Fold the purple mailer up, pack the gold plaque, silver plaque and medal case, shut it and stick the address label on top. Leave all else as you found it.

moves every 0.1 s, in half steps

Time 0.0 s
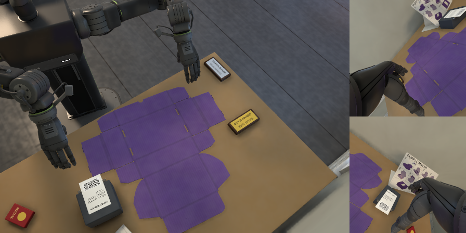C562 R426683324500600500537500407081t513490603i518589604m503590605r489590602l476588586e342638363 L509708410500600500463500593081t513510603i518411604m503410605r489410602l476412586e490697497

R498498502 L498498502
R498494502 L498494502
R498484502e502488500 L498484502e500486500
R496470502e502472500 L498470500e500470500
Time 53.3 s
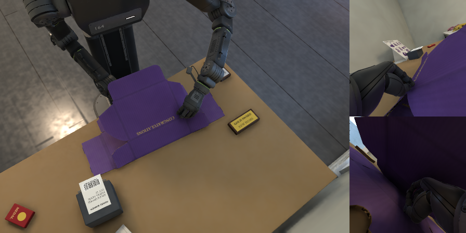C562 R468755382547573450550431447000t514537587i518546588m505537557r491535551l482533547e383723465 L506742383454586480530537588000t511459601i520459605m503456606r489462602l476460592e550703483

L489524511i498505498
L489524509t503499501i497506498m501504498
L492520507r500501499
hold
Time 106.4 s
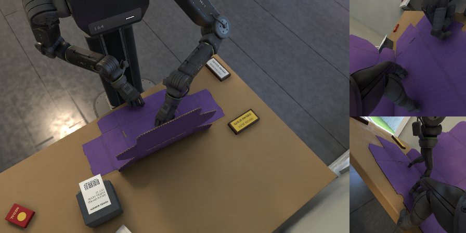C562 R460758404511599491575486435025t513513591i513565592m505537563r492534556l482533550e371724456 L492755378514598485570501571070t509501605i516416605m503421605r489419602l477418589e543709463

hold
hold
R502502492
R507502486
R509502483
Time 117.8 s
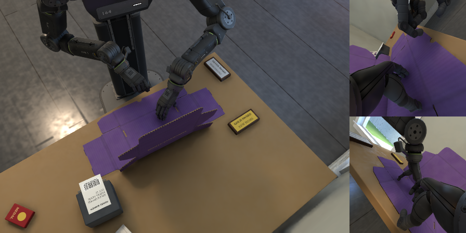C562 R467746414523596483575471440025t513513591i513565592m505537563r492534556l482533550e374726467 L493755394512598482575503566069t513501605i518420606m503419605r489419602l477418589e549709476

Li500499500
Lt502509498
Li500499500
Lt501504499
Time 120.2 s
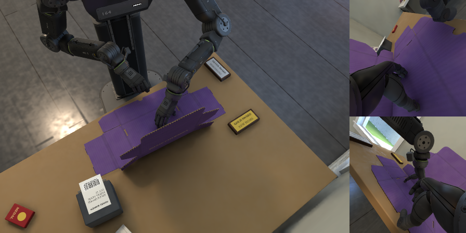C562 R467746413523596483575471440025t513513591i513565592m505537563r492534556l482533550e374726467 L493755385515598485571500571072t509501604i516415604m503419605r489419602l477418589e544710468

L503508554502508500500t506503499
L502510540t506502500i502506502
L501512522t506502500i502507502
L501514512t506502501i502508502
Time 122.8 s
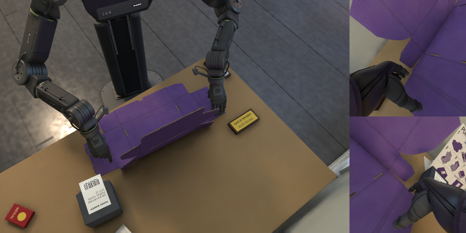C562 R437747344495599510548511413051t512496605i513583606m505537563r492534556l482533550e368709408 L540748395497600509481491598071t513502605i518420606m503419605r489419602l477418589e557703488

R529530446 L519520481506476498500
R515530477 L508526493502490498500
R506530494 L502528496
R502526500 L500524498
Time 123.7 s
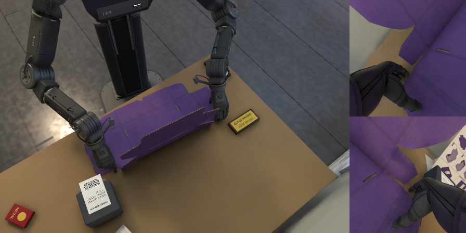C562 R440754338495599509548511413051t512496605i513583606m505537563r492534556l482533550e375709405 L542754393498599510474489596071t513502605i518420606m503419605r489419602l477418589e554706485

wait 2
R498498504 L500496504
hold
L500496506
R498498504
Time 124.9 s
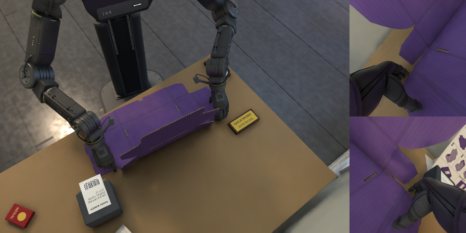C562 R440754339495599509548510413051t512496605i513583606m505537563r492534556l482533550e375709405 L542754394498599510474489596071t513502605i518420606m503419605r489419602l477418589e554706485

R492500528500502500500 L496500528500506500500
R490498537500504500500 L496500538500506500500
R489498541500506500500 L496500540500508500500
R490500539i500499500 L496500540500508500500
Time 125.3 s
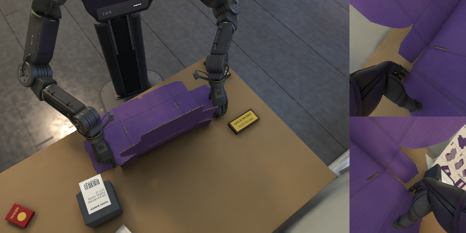C562 R439754343495599509547510412052t512496605i512584605m505537563r492534556l482533550e371710408 L541754398498599510477490597071t513502605i518419606m503419605r489419602l477418589e555705490

R490500539500504500500 L496500538i499501500
R490500539502504498500 L496500528500504500500
R489500541502504500500
R490500539502504500500 Li500502500
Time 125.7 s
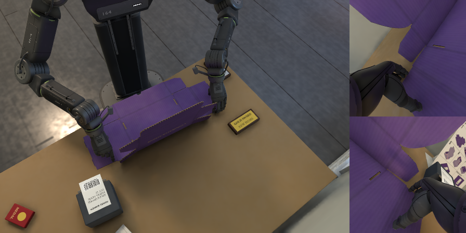C562 R437754350495599509544510411052t512496605i512584605m505537563r492534556l482533550e367711412 L541754404499600510480490598071t513502605i517418605m503419605r489419602l477418589e557703495

R492500538500504500500
R494500528i500498500
Li500502500
hold
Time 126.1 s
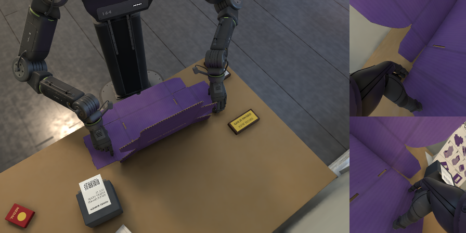C562 R436754355496600509542510410052t512496605i512583605m505537563r492534556l482533550e365712415 L541754404498599510480490598071t513502605i517419605m503419605r489419602l477418589e557703495

Ri501498500
hold
hold
R500492492502492500500i500499501 L500498502i501501500
R501484482502486500500
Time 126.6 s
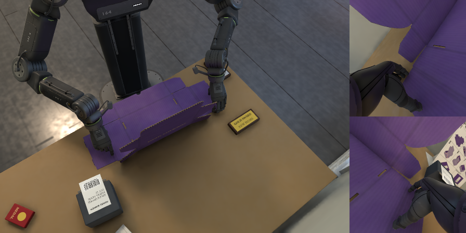C562 R436754355495599509544510411051t512496605i513582605m505537563r492534556l482533550e365711414 L541754404498599510480490598070t513502605i518420605m503419605r489419602l477418589e557703495

R506484460
R511490447i500501500 Li500500501
R515504453
R512512469
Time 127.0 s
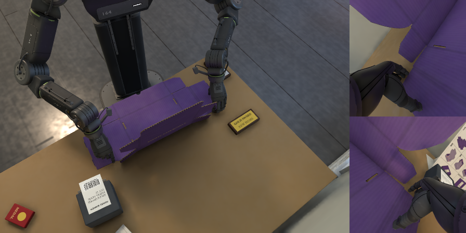C562 R438753347495599510548511413052t512496605i513583605m505537563r492534556l482533550e369710409 L541754404498599510480490598071t513502605i518420606m503419605r489419602l477418589e557703495

R507512486
hold
hold
hold
Li499500499
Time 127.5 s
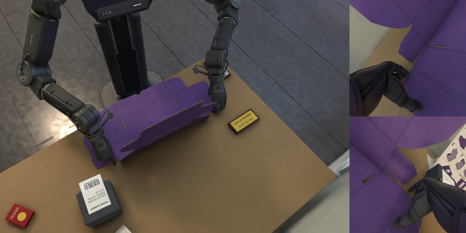C562 R439754346495599510548511413052t512496605i513583605m505537563r492534556l482533550e370710409 L541754404498599510480490598071t513502605i518420606m503419605r489419602l477418589e557703495

R500502502
R498504502498498498500
R498506502
R498506500
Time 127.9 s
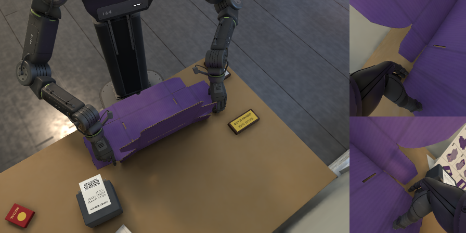C562 R439755346496600509549510413052t512496605i513583605m505537563r492534556l482533550e370711409 L541754404498599510480490598071t513502605i517420605m503419605r489419602l477418589e557703495

R498506500 Li501500500
R500498502
hold
hold
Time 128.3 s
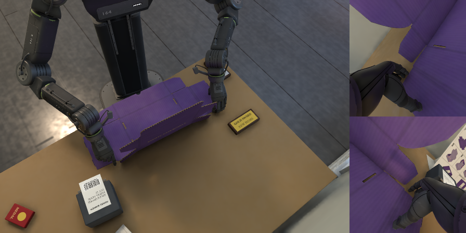C562 R439755345496600509549510413052t512496605i513583605m505537563r492534556l482533550e370711409 L541754404498599510480490598071t513502605i518420605m503419605r489419602l477418589e557703495

hold
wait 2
R496500506
R493500510
R489500519500504500500
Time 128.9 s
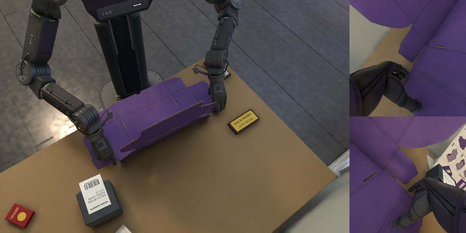C562 R438755346496600509549510413052t512496605i513583605m505537563r492534556l482533550e370711410 L541754404498599510480490598071t513502605i518419605m503419605r489419602l477418589e557703495

R486500529500508500500
R486500535500510502500
R484500537502510502500i499498500
R486500537502508500500
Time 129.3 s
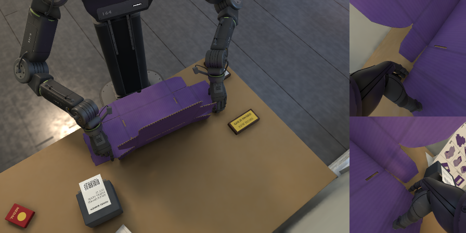C562 R436755351496600509544510411052t512496605i513584605m505537563r492534556l482533550e366711413 L541754404498599510480490598071t513502605i518419605m503419605r489419602l477418589e557703495

R486500535500508500500i500498500
R488500525500506500500
R493500514 Li500500501
hold
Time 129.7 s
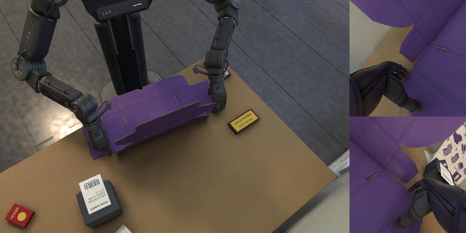C562 R434755355496600509541510409051t512496605i512583605m505537563r492534556l482533550e364712416 L541754404498599510480490598071t513502605i518419605m503419605r489419602l477418589e557703495

hold
Li499500500
hold
R495486512t500503498i500494495 L494490500500506500500
R488462529502500502500t500507494i500487487 L484472499498516500500
R487448553498496500500t500511488i500488487e454466499 L474462502494526502500
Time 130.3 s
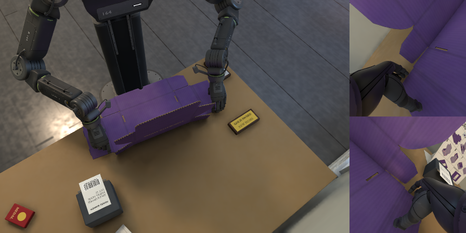C562 R433753357496599509541510409043t513500603i512574600m505537563r492534556l482533550e362711416 L540753403499599510484490598071t513502605i517419606m503419605r489419602l477418589e558702495

R491454578494492498500t500511488i501491492e443464508 L465468512492536501500
R510470597488484493500t501509491i501497497e450476525 L463478520490542501500i501500500
R536486604483478489500t500503496i500497499 L460486526490544501500
R556496606479472485500t500503499i500499500 L458488523490546499500
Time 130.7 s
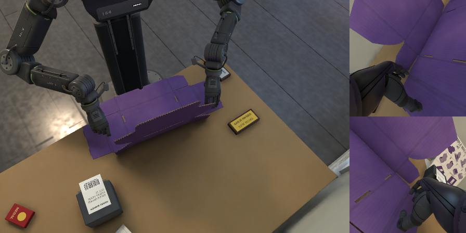C562 R435747371498600503548503412027t513512591i513566591m505537563r492534556l482533550e354707420 L534748405500600505507495600071t513502605i518419606m503419605r489419602l477418589e560698497

R566500604477468483500 L455492517490546499500
R568502604475468482500e504534562 L442492502490546497500
R566502604475470482500e508536567 L427496485490544493500
R561504608479474483500e511536573 L414498471491544489500
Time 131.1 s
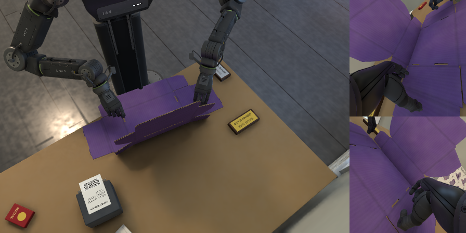C562 R445747387507599490561488422025t513513591i513566592m505537563r492534556l482533550e354712430 L526747407502600499530500595071t513502605i518419606m503419605r489419602l477418589e561698497

R555506612483480485500e513534577 L406500462491544487500
R549508617487484485500e515532583 L404500460491544485500
R545510619487488487500e516528589 L404500460491542485500
R538514603489490489500 L404498460491542485500
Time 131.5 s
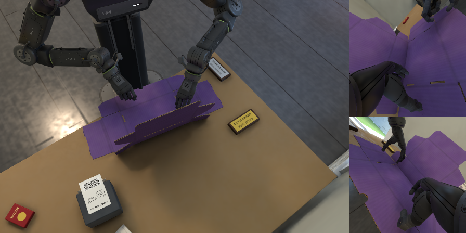C562 R456748408519596481568473432025t513513591i513566592m505537563r492534556l482533550e357718444 L509747399510599492557501582071t513502605i518419606m503419605r489419602l477418589e555704485

R524520572493494492500 L404498460491544487500
R513528543494498494500 L420504465493536490500
R506532528496500494500 L445514477496522494500
R505528520 L469522488
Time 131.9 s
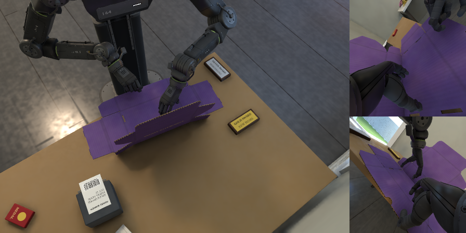C562 R459752417523595477569468435025t513513591i513566592m505537563r492534556l482533550e358720453 L496748393514598486572500569071t513502605i518419606m503419605r489419602l477418589e549708474

R503516514 L482526495
L486526495
L488528493
L486528493
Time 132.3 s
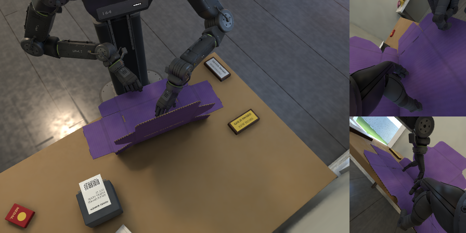C562 R460754419524594477568467435025t513513591i513566592m505537563r492534556l482533550e358720455 L493753391514598485574499568071t513502605i518419606m503419605r489419602l477418589e546710473

L486528495
L488522497498500500500
L494520500
hold
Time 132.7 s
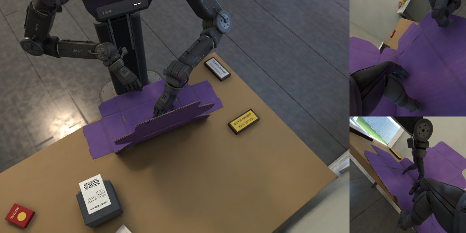C562 R460754420524594477568466435025t513513591i513566592m505537563r492534556l482533550e358720455 L491755390513598483574502568070t512503604i516422606m503419605r489419602l477418589e545712473

hold
Li503495499
hold
Lt501498500i503494499
Li504493499
R500500496
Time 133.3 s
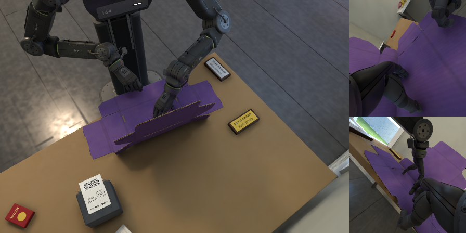C562 R460754420524594477568466435025t513513591i513566592m505537563r492534556l482533550e358720455 L490755390513598483574502568070t512503604i516422605m503419605r489419602l477418589e545712473

R498502494 Lt502497501i505492499
R498502494
Li506492499
R500500496 Li506492499
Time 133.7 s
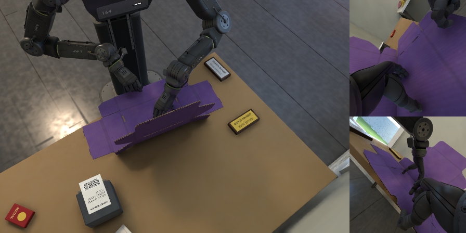C562 R460755419524594477568466435025t513513591i513566592m505537563r492534556l482533550e358720455 L491755390513598483573502568071t512503604i517420605m503419605r489419602l477418589e545712472

Lt501497501
Lt501496501
hold
R500510498496500498500
R500520498494500494500 Li503497500
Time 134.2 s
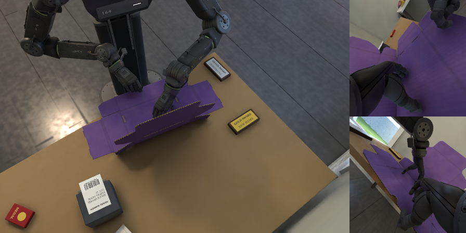C562 R460755419524594476568466435025t513513591i513566592m505537563r492534556l482533550e358720455 L490755390514598484573501568073t512504605i519416605m503419605r489419602l477418589e544712472

R498530498493500492500 Lt502495500i503498500
R498532498493500492500
R503524490494500494500 Li503499500
R507512480 Lt502494501i503500500
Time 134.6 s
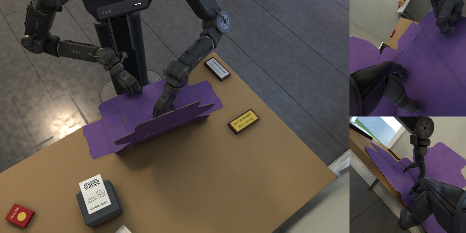C562 R460760418529592472566460437025t513513591i513566592m505537563r492534556l482533550e358719458 L491755390513598483573501568073t512503604i518416605m503419605r489419602l477418589e545712472

R512504471
R512500467 Li502501501
R512486473504500504500 Li502502501
R507472482508500506500 Li502502501
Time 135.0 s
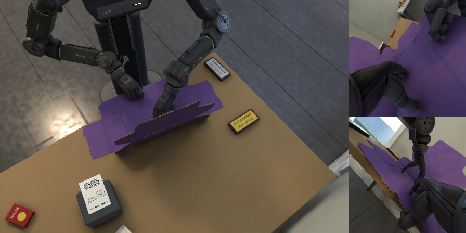C562 R462760414529592472566460437025t513513591i513566592m505537563r492534556l482533550e360721455 L490755390513598483574502568073t512503604i518416605m503419605r489419602l477418589e545712472

R507462490509494509500t501500500e501500450 Lt503493501i502503500
R509462491507488508500e500496442 Lt503493502i502503501
R511464489507484508500t500502499e500494436 Li502504501
R513464489506482506500t499503499 Lt503492502
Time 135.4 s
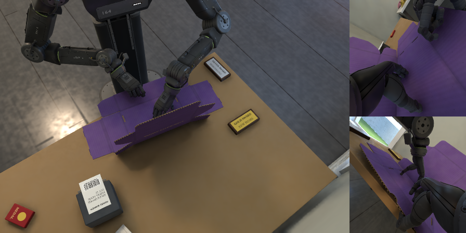C562 R463755413526594477570465438027t514511592i513566592m505537563r492534556l482533550e360721446 L490755390513598483574502568073t512504604i518417605m503419605r489419602l477418589e545712472

R513462485502478500500t499503498
R513466485498472494500t499504498 Li502504500
R511466483495466490500 Lt504491501i502505500
R511468483493464488500t499504498
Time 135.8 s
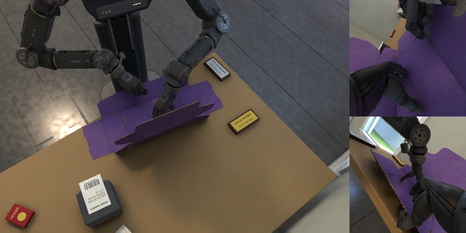C562 R465748411530594481579465450026t514512591i513566592m505537563r492534556l482533550e358717436 L490755390514598483574501568073t512504605i518417605m503419605r489419602l477418589e544712472

R513468483493464488500 Li502506501
R513470483493464486500t499503498 Lt504490501
R511474477495466486500 Li501507502
R508478470495468484500 Lt504489501
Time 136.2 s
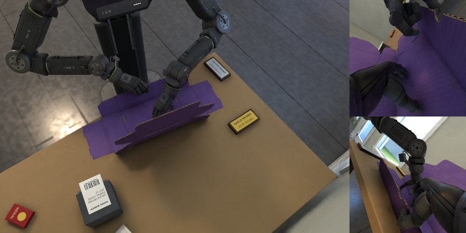C562 R467744408541590484584456469025t515513590i513566592m505537563r492534556l482533550e355711425 L490755390514598483574501568073t512504604i518417605m503419605r489419602l477418589e544712472

R506482464495468484500 Li501508502
R504486460495470482500 Lt504489501
R505490448497468480500 Li502509501
R506496434497468480500
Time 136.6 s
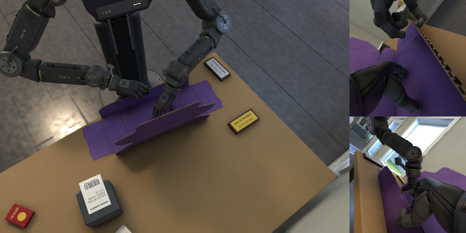C562 R469741403552585491583447486024t516514590i513566592m505537563r492534556l482533550e354703414 L490755390514598483574501568073t512503604i517416605m503419605r489419602l477418589e544712472

R506506428499474482500 Li502510501
R506516432499484488500 Lt505489501i502511501
R507522446499490492500t498500499 Li502511502
R507526458498492494500t498499500 Li502512502
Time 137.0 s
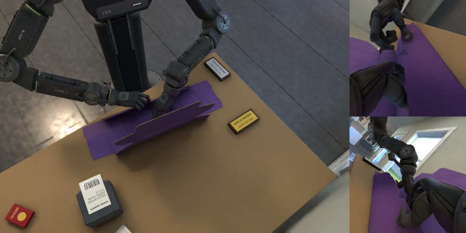C562 R471743392560580497580440496023t516516589i513566592m505537563r492534556l482533550e358694402 L490755390514598484574501568073t512503604i517417604m503419605r489419602l477418589e544712472

R506526474t498498500 Lt505488501
R501524486t498497500 Li502513502
R500520492 Lt505488502
Rt497496501 Li502514502
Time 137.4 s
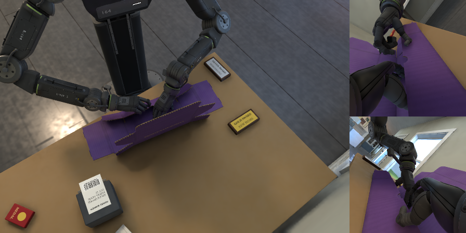C562 R471744390561579498579439497022t517517589i513566592m505537563r492534556l482533550e360693400 L490755390514598483574501568073t512503604i517416605m503419605r489419602l477418589e544711472

R502518494t497494501
Rt496493501 Li502515502
Rt496492501
Rt496491500 Li502516502
Rt496491500 Lt506488501
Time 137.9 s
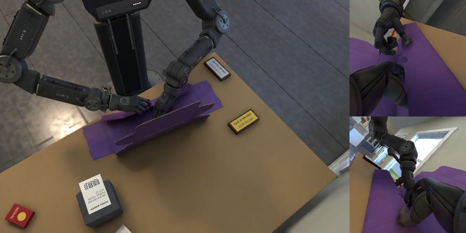C562 R471745390560580498580440497022t517516590i513566592m505537563r492534556l482533550e360693399 L490755390514598483574501568072t512502605i517417605m503419605r489419602l477418589e544712472

Rt496491500
Rt496490499 Li502516501
Li502516501
Rt496489499 Li502517501
hold
Rt496488498
Lt506490501
hold
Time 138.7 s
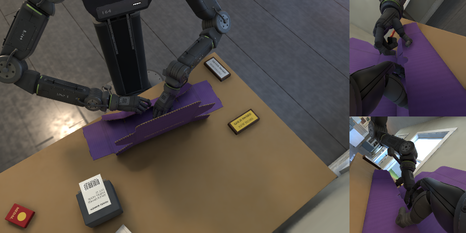C562 R471745390561579498579439497024t518515591i513566592m505537563r492534556l482533550e360693399 L490755390514598483574501568070t512501605i518419605m503419605r489419602l477418589e544712472

Rt496487497
hold
Lt506491501
Rt496487496
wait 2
Rt497488496
Rt497489496 Lt506492501
Li502515501
Rt497490495
Rt497490495 Lt506492501
Rt497491495
hold
Lt506493500i501514501
hold
Lt506493501
hold
Lt506494501
Rt497492496
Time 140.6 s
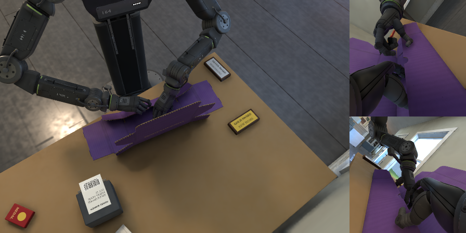C562 R471745390561580498579439497024t518514590i513566592m505537563r492534556l482533550e360694400 L490755390513598483574501568070t513501605i518420605m503419605r489419602l477418589e544712472

Lt506494501
hold
hold
Lt506495501
Rt496492497 Li501513502
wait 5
Lt506496500i502512500
hold
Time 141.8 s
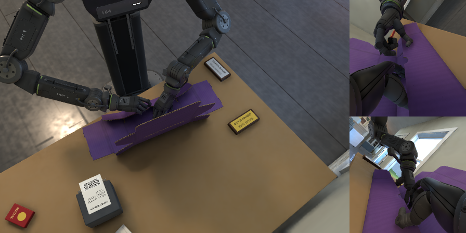C562 R471745390561579498579439497024t518514590i513566592m505537563r492534556l482533550e360694400 L490755390513598483574502567069t513501605i518420606m503419605r489419602l477418589e544712472

hold
Lt506496501
Li501511501
Rt495492497
hold
hold
Lt506497501
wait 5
Lt506498500i502510501
hold
Li502510502
hold
